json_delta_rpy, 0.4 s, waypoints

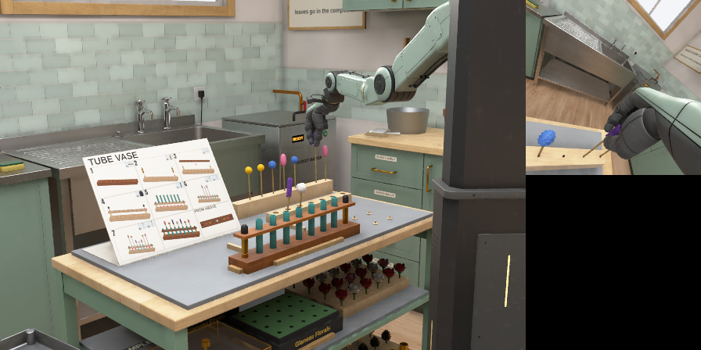R 851 301 216, 10 3 -99, 94 33 10, 4, tips 20 41 148, 30 65 149, 8 64 150, -13 50 72. Base. Camera -1382 484 592, 98 0 -22, 0 -100 -1

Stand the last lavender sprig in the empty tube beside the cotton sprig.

{"arm": {"position": {"x": -34.7, "y": 3.8, "z": 64.3}, "rotation": {"roll": 0.1, "pitch": 0.2, "yaw": 0.8}, "grip": 0.00, "thumb": {"thumb_x": 0.0, "thumb_y": 6.0, "thumb_z": -1.0}, "index": {"index_x": 0.1, "index_y": -1.7, "index_z": -0.9}, "middle": {"middle_x": 0.0, "middle_y": -4.0, "middle_z": -0.9}, "ring": {"ring_x": 0.0, "ring_y": 0.0, "ring_z": -2.0}}, "base": {"forward": -0.1, "left": 0.0, "turn_left": 0.0}}
